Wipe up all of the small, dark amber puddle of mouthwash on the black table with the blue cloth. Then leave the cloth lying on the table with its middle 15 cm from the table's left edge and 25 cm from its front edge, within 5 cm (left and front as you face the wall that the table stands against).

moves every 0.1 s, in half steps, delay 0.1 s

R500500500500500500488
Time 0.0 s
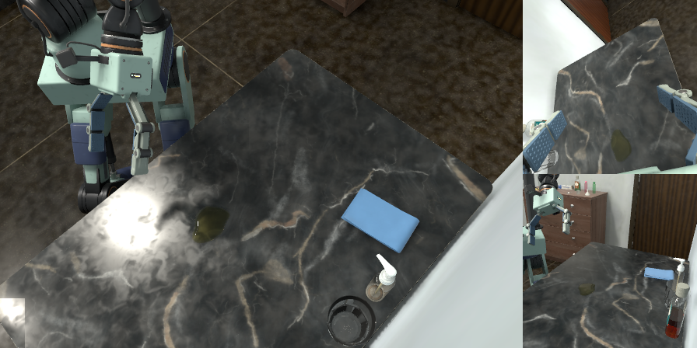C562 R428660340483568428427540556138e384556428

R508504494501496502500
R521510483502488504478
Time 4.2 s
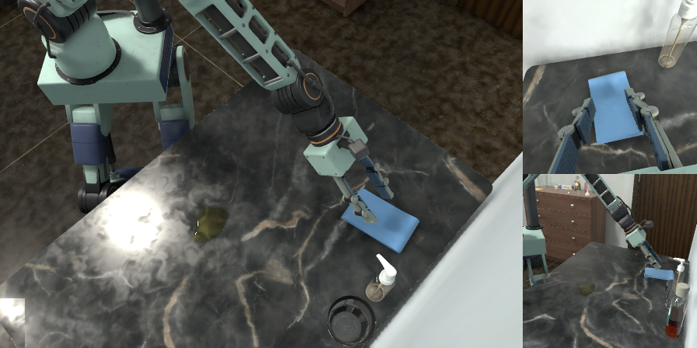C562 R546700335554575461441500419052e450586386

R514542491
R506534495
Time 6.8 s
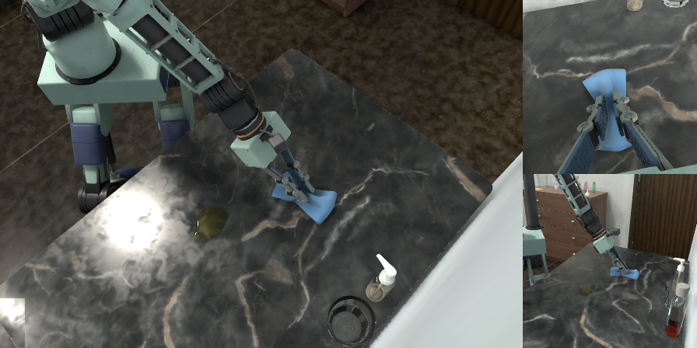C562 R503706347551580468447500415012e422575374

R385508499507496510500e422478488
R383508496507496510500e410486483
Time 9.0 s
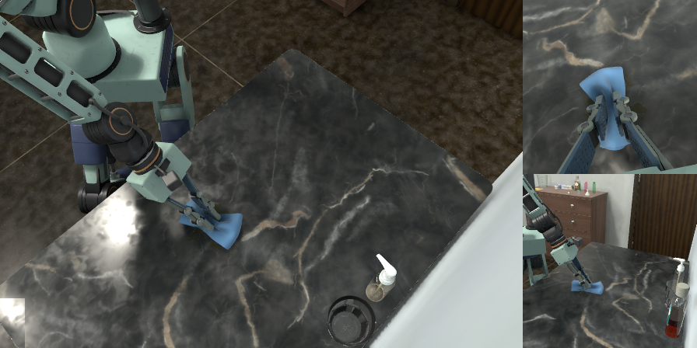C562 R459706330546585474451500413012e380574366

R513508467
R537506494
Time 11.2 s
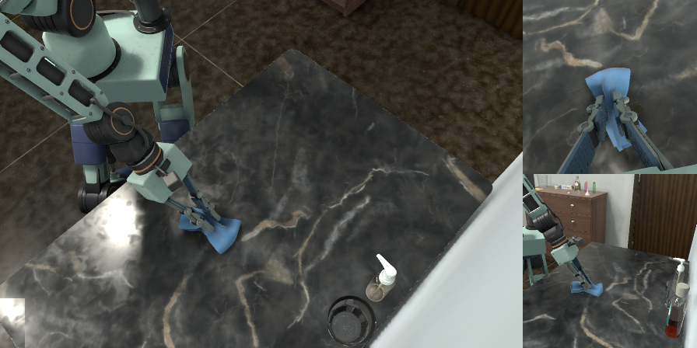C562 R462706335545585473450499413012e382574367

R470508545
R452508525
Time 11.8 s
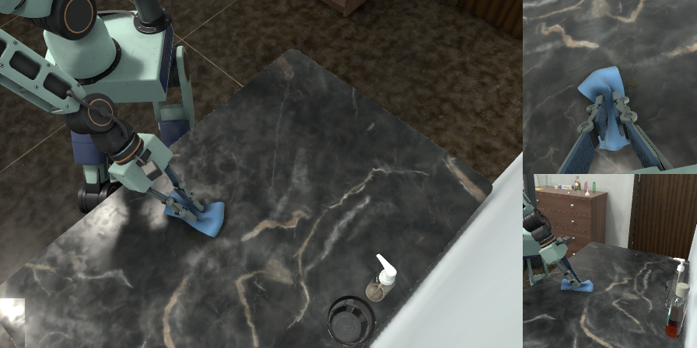C562 R450706335546585474451500413012e369575369

R469508430e504502494
R477508433501502502510
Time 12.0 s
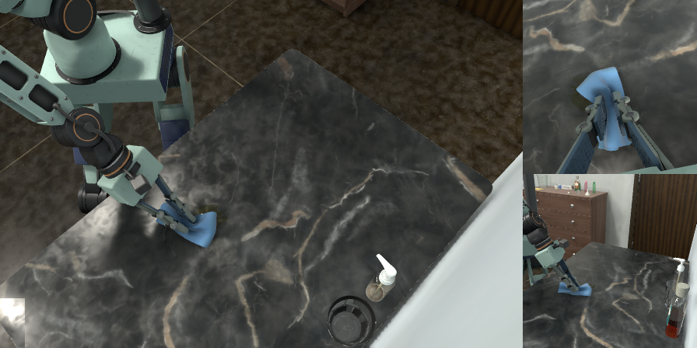C562 R447706328546585475451501413017e369575369

R489508439
R498508448499502503511
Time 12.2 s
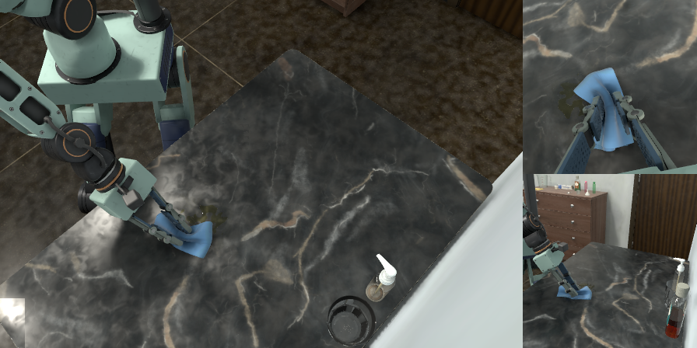C562 R446706322546585475451501413024e371575368

R511508462
R521508479496500502510
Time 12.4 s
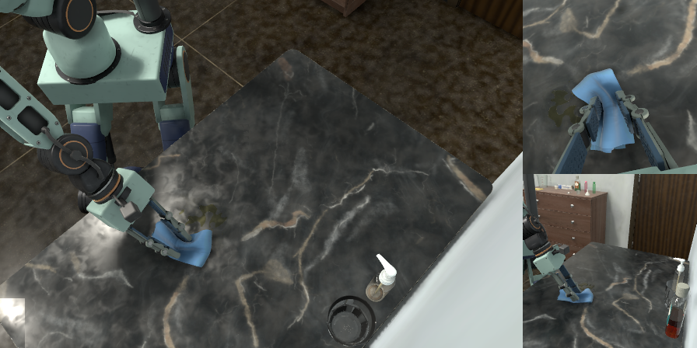C562 R446706318546585475451501413035e374575367

R529508495
R530508508498502501503
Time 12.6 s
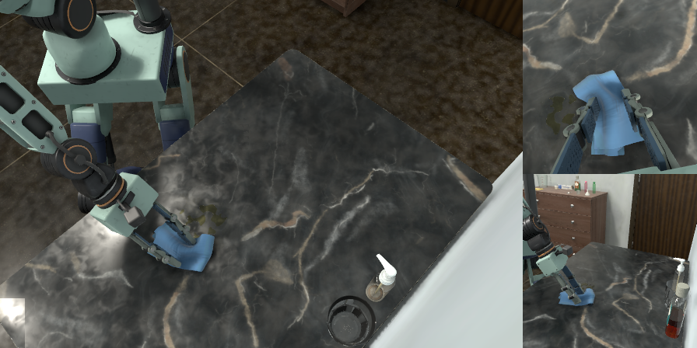C562 R449706317546585475451500413042e376575366

R526506517
R523506525501500502497
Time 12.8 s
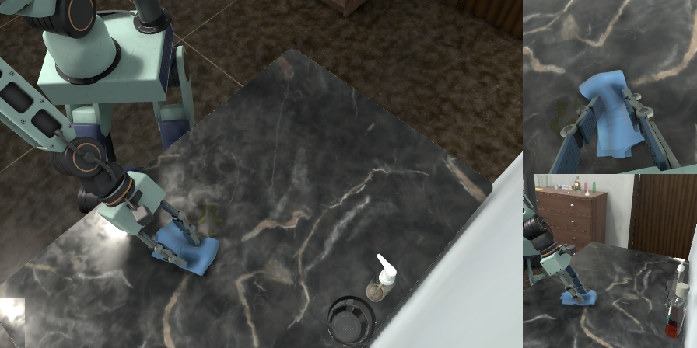C562 R452706318546585474450500413042e378575366

R521506530
R519504531500500500500
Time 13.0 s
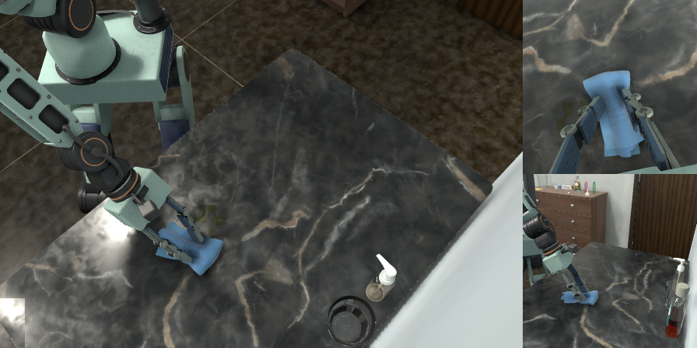C562 R454706321545585474451500413039e379575366

R517504532
R516504530
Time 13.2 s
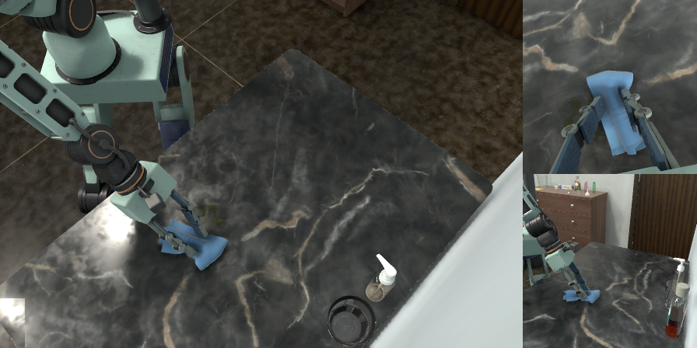C562 R455706324545585473450499413040e379575366

R516504530
R517504532
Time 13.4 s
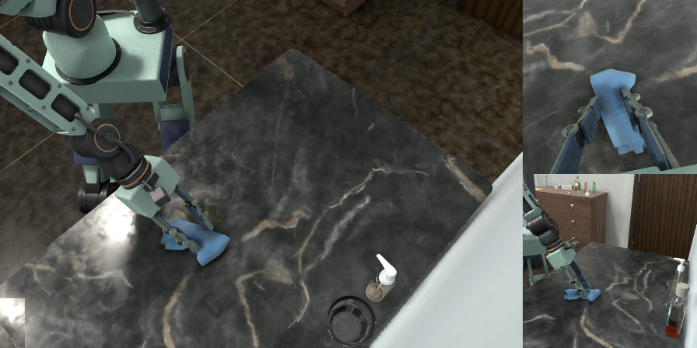C562 R457706327545585473450499413041e379575366

R516504530
R517504532
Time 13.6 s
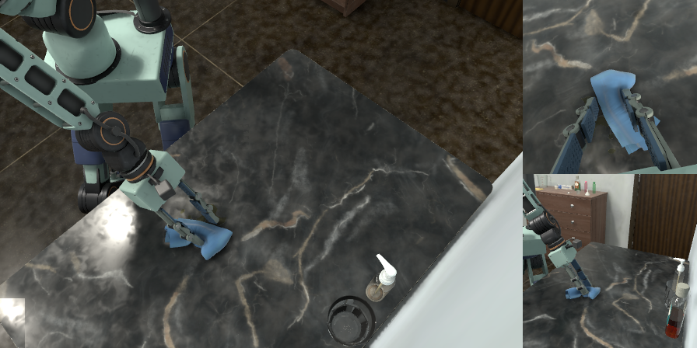C562 R459706330545585473450499413042e379575366

R517504532502500499503
R517504532
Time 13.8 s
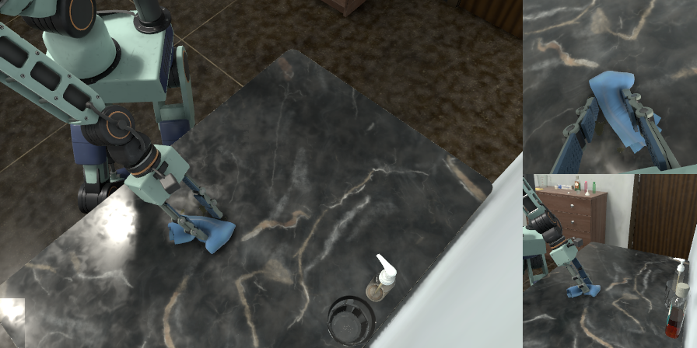C562 R461706333545585473450499413045e380575365

R516504530
R517504532
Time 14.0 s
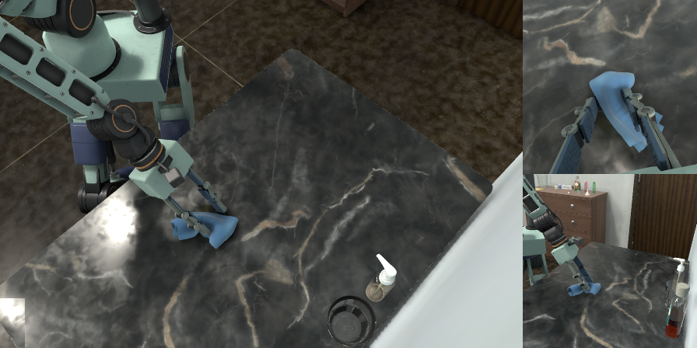C562 R462706335545585473450499413045e380575365

R517504532
R516504530
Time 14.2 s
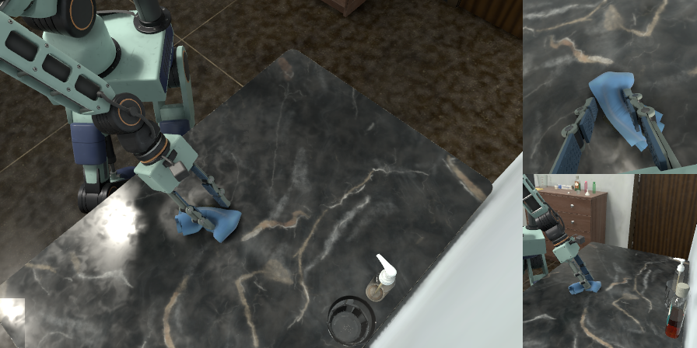C562 R464706338545585473450499413045e381575365

R517504532
R517504532
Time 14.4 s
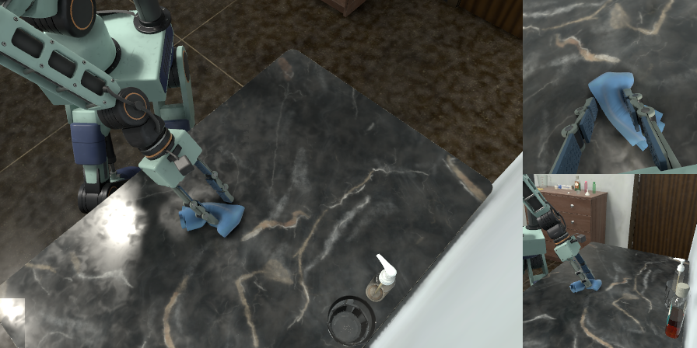C562 R466706341545585473450499413045e383575364

R517504532
R517504532
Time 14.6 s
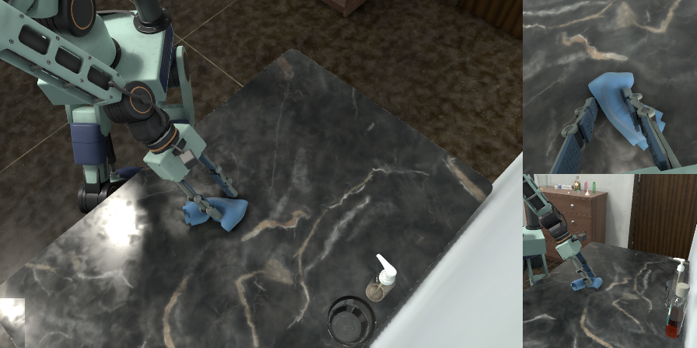C562 R468706344545585473450499413045e384576364

R518504534
R521504534
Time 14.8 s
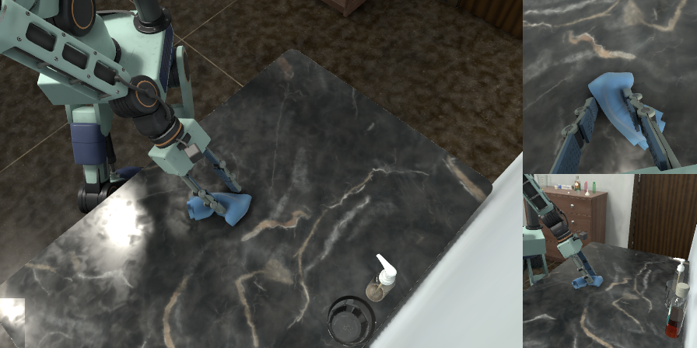C562 R470706347545585473450499413045e386576364

R534504544
R544504552
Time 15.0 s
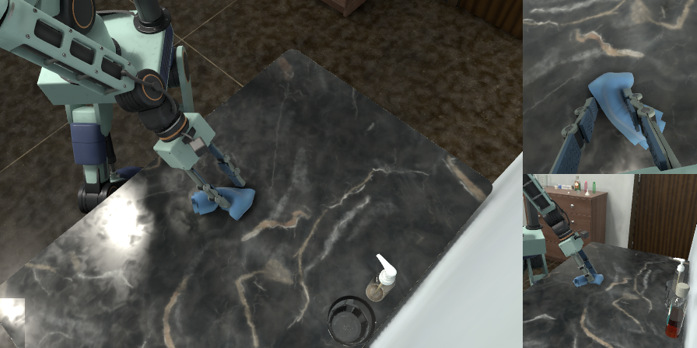C562 R473706351545585473450499413045e389576363

R544504552
R536504543
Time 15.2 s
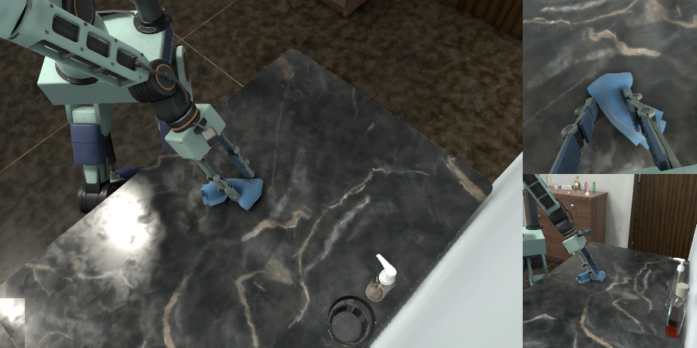C562 R478706358545585473450499413045e394577362

R519504526
hold
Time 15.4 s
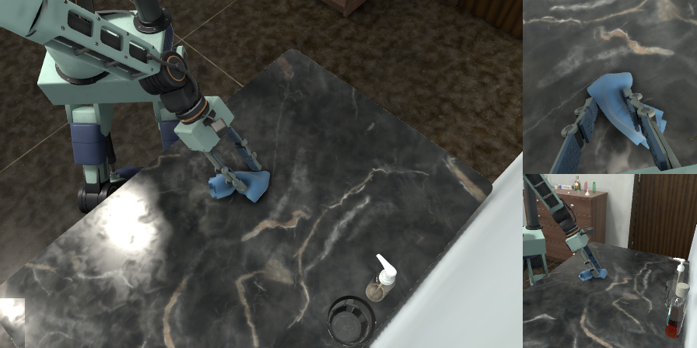C562 R480706359545585473450499413045e397577362

R500504504
hold
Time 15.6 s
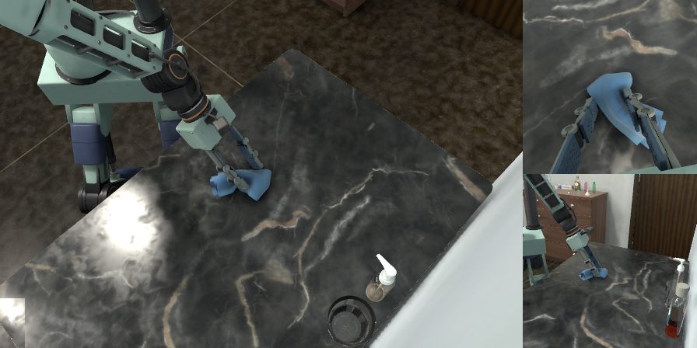C562 R480706359545585473450499413045e397577362

R499504503503498501484
R492504497
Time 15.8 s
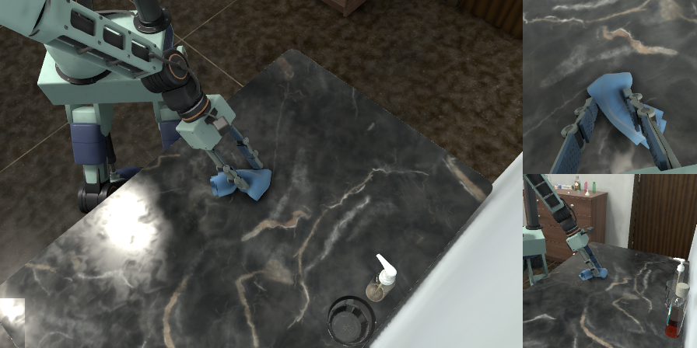C562 R480706359545585473451499413045e397577362

R480504490504498503474
R469506486504496505500
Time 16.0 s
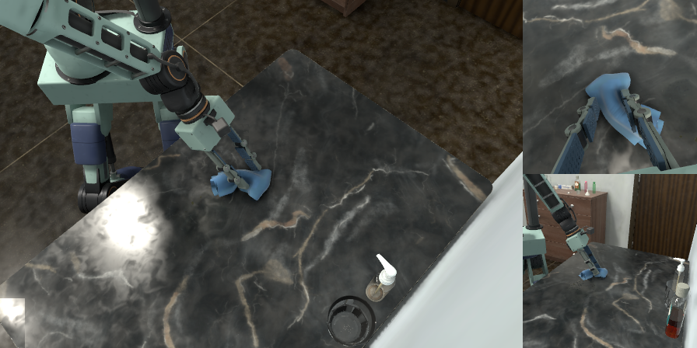C562 R479706358545586474451499413026e396576363

R457506483504496505490
R443504478504496505500
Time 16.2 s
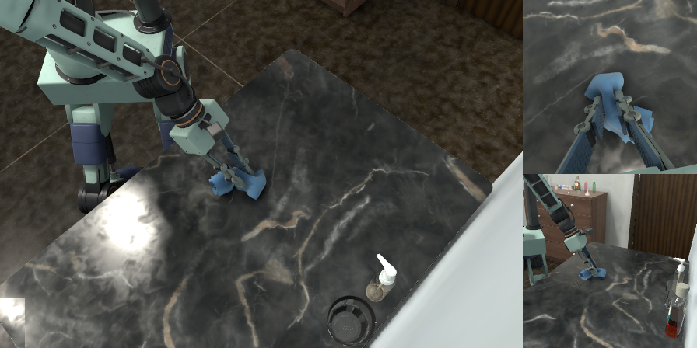C562 R475706356544587476453500412016e393574365

R434504478503496507497
R431504475503496507500
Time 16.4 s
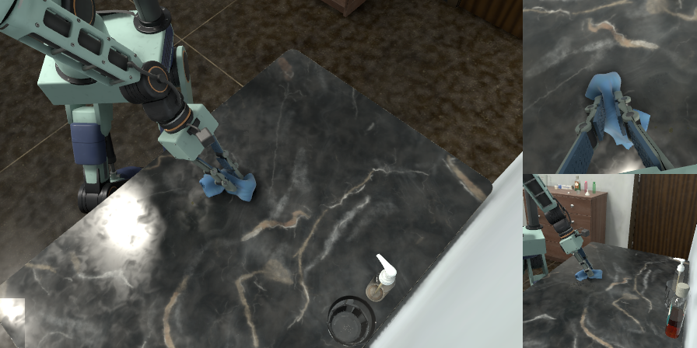C562 R468706354543588478454500411014e389572368

R437504474503496505500
R442504472
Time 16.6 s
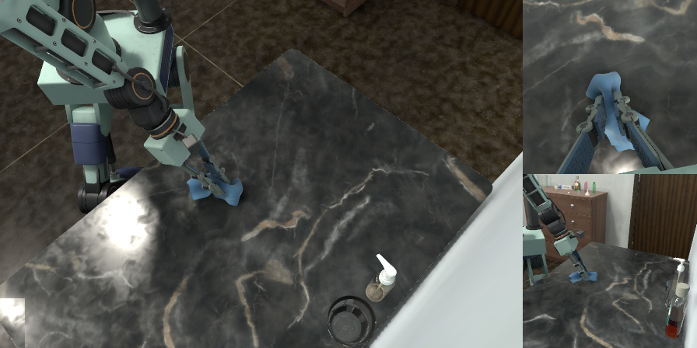C562 R462706351542588479456500410014e385570371

R453504471501502502500
R461504470500504500500
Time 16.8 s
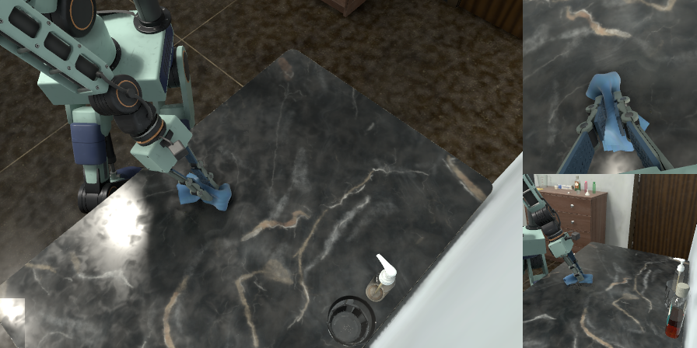C562 R456706347542588479455500411014e382570372

R466504470500504500500
R468504469500504500500
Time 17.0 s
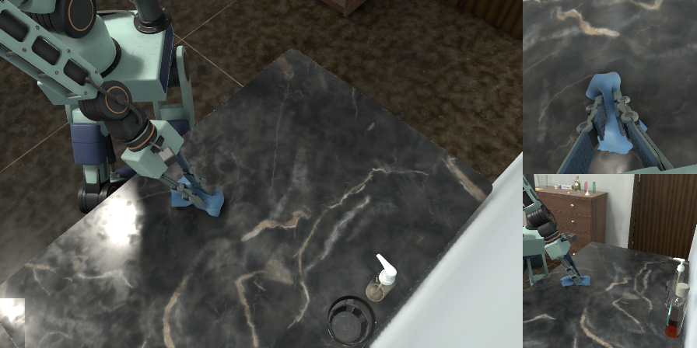C562 R454706345542588479455501411014e379570372

R471504467498504501500
R473504466498504501500
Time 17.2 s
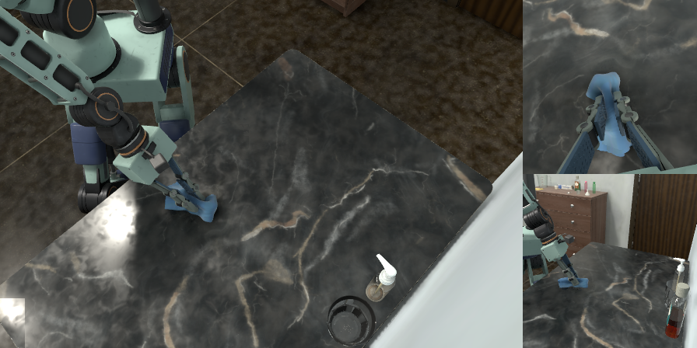C562 R451706342542588478453500412014e377571372

R473504466500504500500
R475504465500504500500
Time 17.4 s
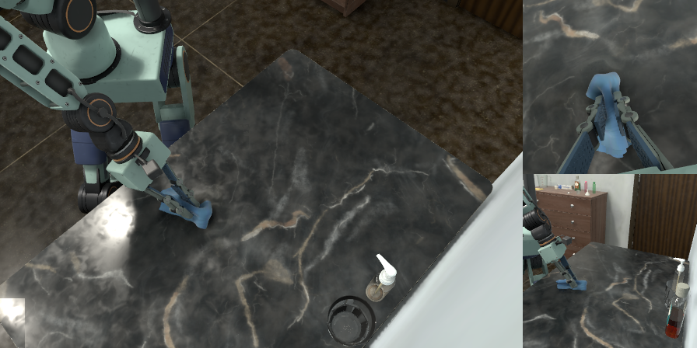C562 R448706337542588477452501412014e375571373

R478504464498504501500
R496504473
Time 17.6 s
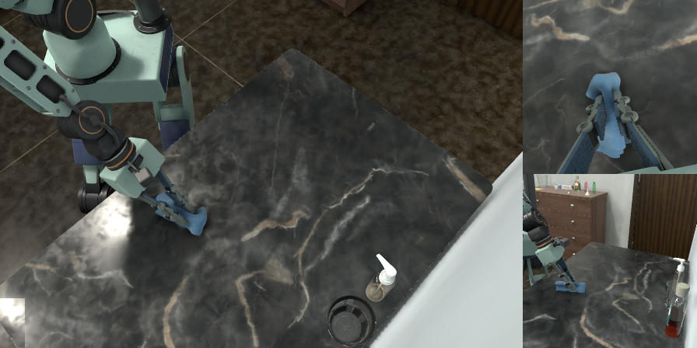C562 R446706334542588477451500413014e374571372

R514504482500502500500
R527504501500500500500
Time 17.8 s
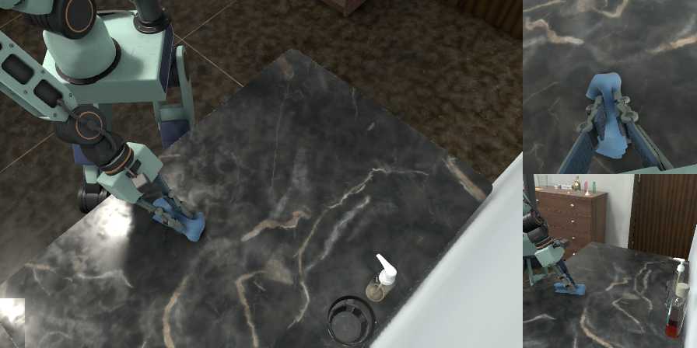C562 R447706332542588476451500413014e376571372

R530504517501498502500
R530504530501496502500
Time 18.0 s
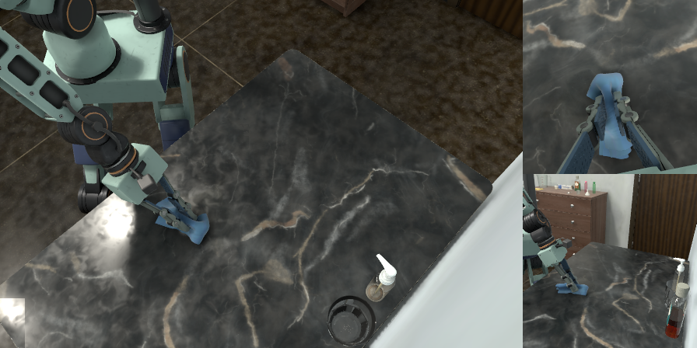C562 R450706334542588476451500413014e378571371

R528504536501496502500
R524504537503496501500
